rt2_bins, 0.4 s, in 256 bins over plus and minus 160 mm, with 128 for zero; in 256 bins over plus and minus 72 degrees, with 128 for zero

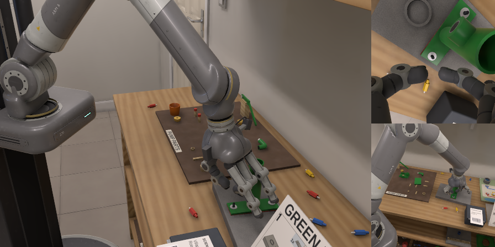R 649 -28 96, 17 6 -98, 89 -44 12, 14, tips 0 -20 157, 30 101 173, 0 18 160, -30 101 174. Camera 818 -793 675, -31 83 -46, 94 35 0

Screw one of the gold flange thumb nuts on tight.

0 125 128 147 128 128 128 228 128 128 128 128 145 117 128 129 128 128 145 117
